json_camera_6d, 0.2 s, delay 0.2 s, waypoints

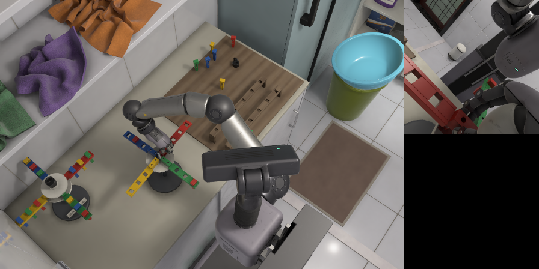R -130 47 1455, 7 47 88, 77 54 -34, 10, tips 13 26 104, 21 49 105, 7 49 105, -8 36 47. Base. Camera 2282, -4 -47 -88
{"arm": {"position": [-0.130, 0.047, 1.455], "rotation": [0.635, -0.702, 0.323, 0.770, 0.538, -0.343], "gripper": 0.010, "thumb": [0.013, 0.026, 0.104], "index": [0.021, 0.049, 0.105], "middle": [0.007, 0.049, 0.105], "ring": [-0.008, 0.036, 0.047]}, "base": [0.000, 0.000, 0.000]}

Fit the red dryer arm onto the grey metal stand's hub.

{"arm": {"position": [-0.130, 0.049, 1.459], "rotation": [0.628, -0.709, 0.321, 0.775, 0.534, -0.337], "gripper": 0.000, "thumb": [0.014, 0.050, 0.094], "index": [0.018, 0.037, 0.100], "middle": [0.004, 0.035, 0.098], "ring": [-0.008, 0.036, 0.047]}, "base": [0.000, 0.000, 0.000]}
